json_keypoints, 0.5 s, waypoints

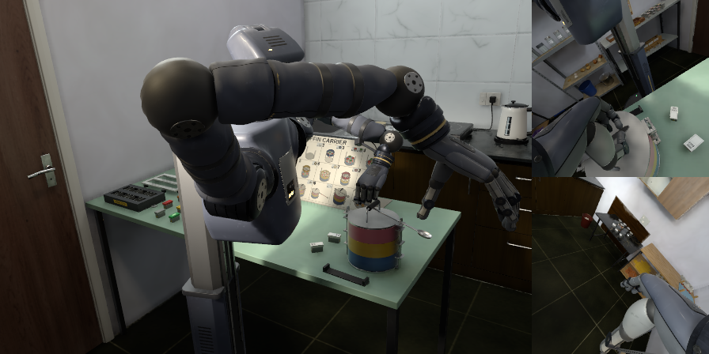R 465 -269 464, 0 0 -100, 100 0 0, 96, tips 15 -12 123, 21 106 124, 4 106 125, -13 107 122, -28 104 102. L 260 374 194, -16 5 -99, 38 92 -1, 0, tips 18 -34 107, 19 -54 108, 7 -44 67, -9 -40 60, -21 -40 53. Base. Camera 362 -941 764, -29 90 -33, 96 28 -7
{"right": {"points": [464.7, -269.3, 583.7, 406.6, -269.4, 463.8, 522.6, -269.3, 463.6], "thumb": [15.0, -12.1, 123.1], "index": [21.1, 105.7, 124.2], "middle": [4.0, 106.3, 125.3], "ring": [-12.5, 106.7, 121.6], "little": [-28.1, 104.4, 102.2]}, "left": {"points": [279.2, 368.0, 312.6, 264.1, 383.7, 194.2, 256.5, 365.2, 194.4], "thumb": [17.5, -34.2, 106.8], "index": [18.8, -53.9, 108.1], "middle": [6.7, -44.0, 66.9], "ring": [-9.5, -39.9, 59.7], "little": [-21.1, -40.3, 53.4]}, "base": [0.0, 0.0, 0.000]}

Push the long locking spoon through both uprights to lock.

{"right": {"points": [463.7, -269.4, 584.0, 405.7, -269.4, 464.0, 521.7, -269.4, 464.0], "thumb": [14.9, -12.0, 123.1]}, "left": {"points": [242.6, 380.5, 295.6, 243.4, 387.9, 175.5, 236.0, 369.3, 175.9], "thumb": [17.7, -37.7, 104.9], "index": [19.3, -50.0, 106.0], "middle": [6.7, -44.0, 64.9], "ring": [-10.4, -40.8, 59.0], "little": [-20.9, -40.3, 53.7]}}
